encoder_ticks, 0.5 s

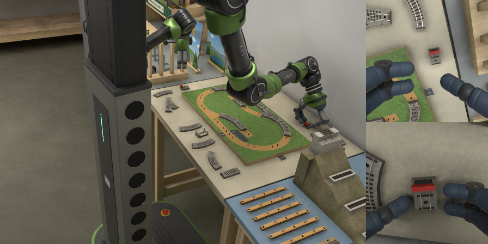R joints -8 21 71 -41 -92 -91, 598 -223 855, 0 -2 -100, -13 99 -2, 35, tips 0 -26 129, 12 26 131, -12 26 131. L joints -4 -28 142 -35 -93 -125, 300 270 974, 0 0 -100, 50 87 0, 28, tips 0 23 130, 12 -22 131, -12 -22 131. Torso joints 699. Base. Camera -514 -960 1663, 47 69 -55, 84 -54 4
1956,2285,2856,1580,1004,1014,35,0,-26,129,12,26,131,-12,26,131,2006,1725,3668,1647,992,628,28,0,23,130,12,-22,131,-12,-22,131,699,0,0,2048

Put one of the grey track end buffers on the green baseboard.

1956,2285,2856,1580,1004,1014,19,0,-18,129,12,17,130,-12,17,130,2006,1725,3668,1647,992,628,28,0,23,130,12,-22,131,-12,-22,131,699,0,0,2048
